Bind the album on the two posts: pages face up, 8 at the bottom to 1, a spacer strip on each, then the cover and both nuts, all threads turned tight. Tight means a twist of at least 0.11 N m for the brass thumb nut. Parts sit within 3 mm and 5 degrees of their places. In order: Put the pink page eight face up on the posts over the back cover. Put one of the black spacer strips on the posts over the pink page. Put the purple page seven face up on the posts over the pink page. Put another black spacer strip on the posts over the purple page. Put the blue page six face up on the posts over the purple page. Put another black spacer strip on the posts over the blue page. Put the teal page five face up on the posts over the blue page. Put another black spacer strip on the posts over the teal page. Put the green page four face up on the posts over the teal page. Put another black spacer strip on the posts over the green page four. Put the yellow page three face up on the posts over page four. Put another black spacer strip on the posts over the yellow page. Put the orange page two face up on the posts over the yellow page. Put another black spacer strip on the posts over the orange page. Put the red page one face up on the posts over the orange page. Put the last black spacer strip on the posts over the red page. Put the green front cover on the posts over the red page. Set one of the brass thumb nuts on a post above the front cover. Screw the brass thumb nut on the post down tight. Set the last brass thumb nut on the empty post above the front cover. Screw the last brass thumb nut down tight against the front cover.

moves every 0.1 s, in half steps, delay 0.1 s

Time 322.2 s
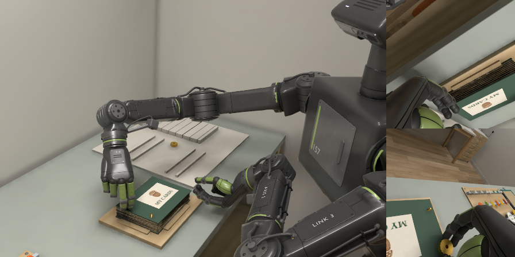C525 R471650460503600498510498401017t513531624i524564625m506562625r490541557l479541551e522609531 L519645474410500543495401490014t515468624i524439625m506439625r490460566l478460559e545626383

R504498498504592498500t504511497r499501499l500501499
R504498498503592497500
R504498496501592499500e521524525
R504500496504592498500
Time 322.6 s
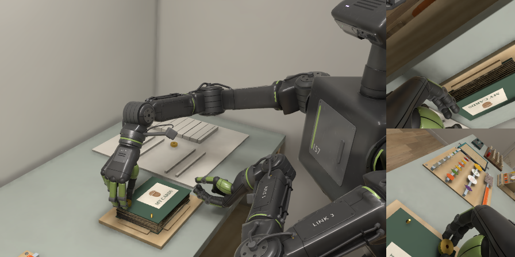C525 R471650461503600498445500416017t513531624i524564625m506562625r490542556l478542551e528612541 L519645474410500543495401490014t515468624i524439625m506439625r490460566l478460559e545626383

R503498497504594498500e502522489
R503498497504598498500t505511497r500501500
R501500496504604498500
R501500496506612497500t505510498
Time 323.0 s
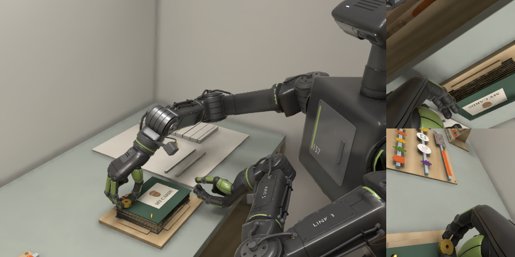C525 R471650461503600497404502474017t514530624i524564625m506561624r490543556l478542550e527616536 L520645474410500543495401490014t515468624i524439625m506439625r490460566l478460559e545626383

R501498496506606497500t502505499i500498500m500499500
R501498496507590498500t499500500i500501500m500501500r500499500
R501498496506536500500t499498499i500503500m500503500
R500498497501470501500i500503500m500503500
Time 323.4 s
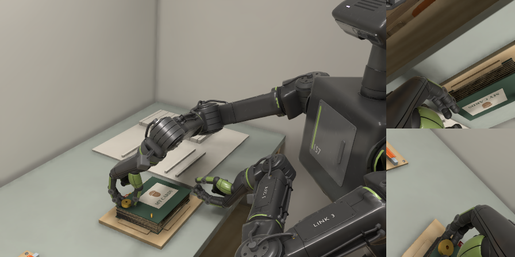C525 R471650460503600498405503531021t512529624i524565625m506563624r490542556l478542550e523618523 L519645473410500543495401489014t515468624i524439625m506439625r490460566l478460559e545626383

R501498501499420501500t501499500e515486566
R503498503496396502500
R501496501494392503500m500501500r500500501l500500501
R501496499494398503500t501500500r500500503l501497503e514476552
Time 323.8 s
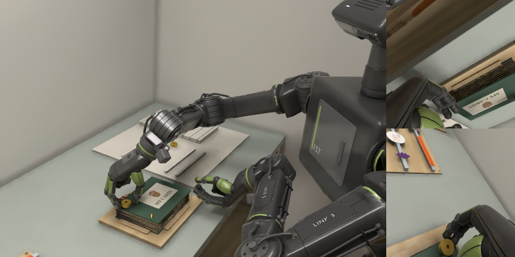C525 R472650460504600498407503464024t513527624i524567625m506565625r490542556l478542551e527616537 L520645474410500543495401490014t515468624i524439625m506439625r490460566l478460559e545626383

R500496497494404503500r500499504l501498505
R500494497494408503500r500500503
R500494500494410503500m500501500r500500503l500500503
R500496500494410503500r500500502
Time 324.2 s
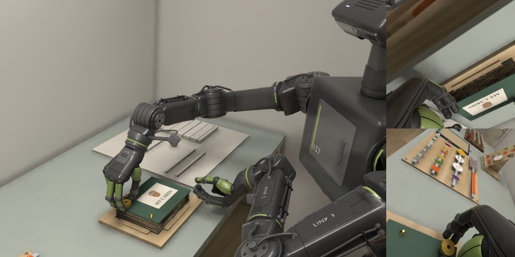C525 R471650460503600498452500412024t514528624i524567625m506566625r490541561l479540555e528612541 L519645474410500543495401490014t515468624i524439625m506439625r490460566l478460559e545626383

R501498499497406503500t501499500m500501501r500499503l500500502
R503496497497406503500t501504500i500495500m500497501r500499504l501500504
R503496497494412503500
R503496497496432502500i500494500m500495500
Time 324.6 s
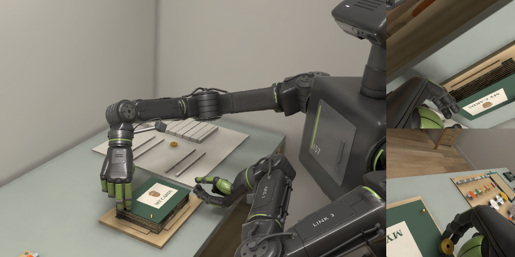C525 R471650460504600497518497402020t515529624i524564626m506565626r490540565l479539559e522611528 L519645474410500543495401490014t515468624i524439625m506439625r490460566l478460559e545626383

R503498500501492501500t500499500i499498500m500499500
R503498500503552500500t500505499i499497499m500498499l500500499
R503498503503582500500t500511497i499496498m500497498r500500497l500500497e528510573
R501498501504592498500t501513497i499494498m500495498
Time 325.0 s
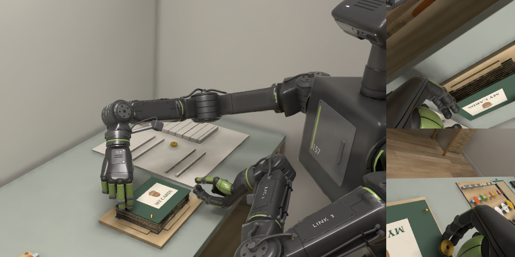C525 R471650460503600498495498400018t514530624i524563626m506564625r490540565l479539559e524612534 L520645474410500543495401490014t515468624i524439625m506439625r490460566l478460559e545627383

R503498500504594498500t502509497r500500497l501500497
R503498497504592498500t502510497m500494497r500500497l501501498e522520526
R503498497503590497500l501501498e516532504
R503498497503594497500m500494498r500500497l500500498
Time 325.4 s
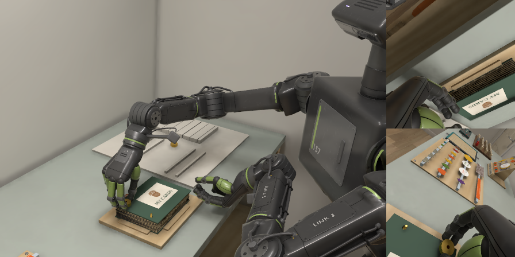C525 R471650461503600498433501426017t514531624i524563625m506563625r490540561l479540555e529615541 L519645474410500543495401489014t515468624i524439625m506439625r490460566l478460559e545626383

R503498497504598498500l500500498
R503498497504604498500t503510497r500501497l500500498
R501498499506612497500r500500498
R501498499506606497500t501505499i499498499m500498499r500500499
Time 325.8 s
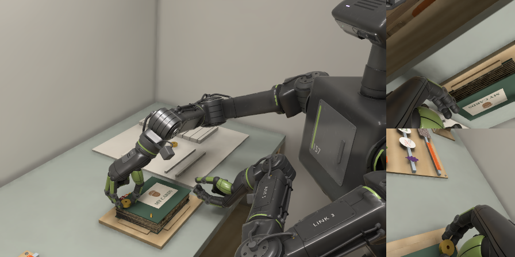C525 R471650460503600497400503493018t515530624i524563625m506563625r490541558l479540553e526618532 L519645474410500543495401490014t515468624i524439625m506439625r490460566l478460559e545626383

R501498499506592497500t499500500i500501500m500501500r500500501l500500501
R501498499504544498500t499498500i500503500m500503500
R503498500501476501500m500503500
R503498500499424501500r500500501e514488565
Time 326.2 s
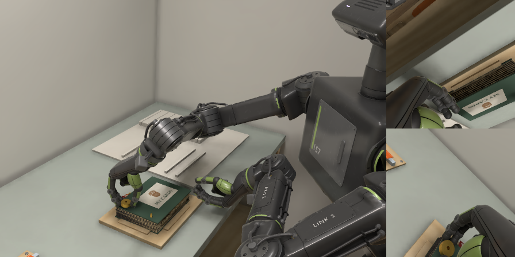C525 R471650460502600498402503522023t513528624i524565625m507565625r490540559l478540554e525620525 L519645473410500543495401489014t515468624i524439625m506439625r490460566l478460559e545626383

R504500501497398500500
R503498500496390502500
R503496500494394503500i500502500r500500501l500500501e516474559
R501496499494400503500t501500500r500500502l501499503
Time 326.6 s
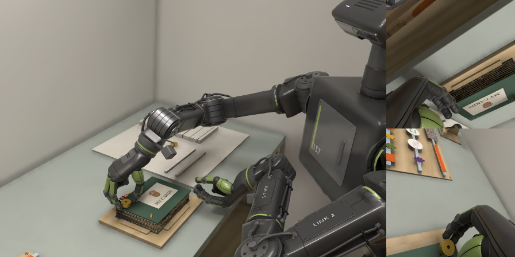C525 R472650460503600499415502448024t514528624i524566625m507566625r490540560l478540554e528615539 L520645474410500543495401490014t515468624i524439625m506439625r490460566l478460559e545626383

R501496499496406502500i500501500
R500496497496410502500t501499500r500500502l501499503
R500496497494408503500r500500502l500500502
R501496499494406503500l500500502
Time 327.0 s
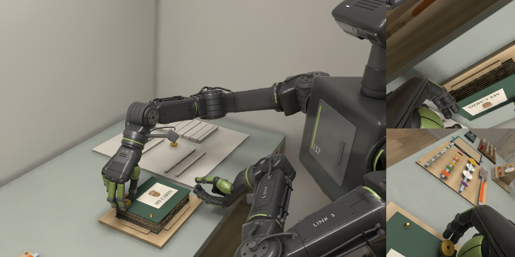C525 R471650460503600498468499405025t515527624i524567625m507566625r491540563l479539558e527613538 L519645474410500543495401490014t515468624i524439625m506439625r490460566l478460559e545626383

R501496499496408502500t500504500i500495500m500496500r500500503l500500502
R501498499496412502500
R503496497497426503500i500495500m500496500
R503496497497456503500t500501500i500499500m499500500
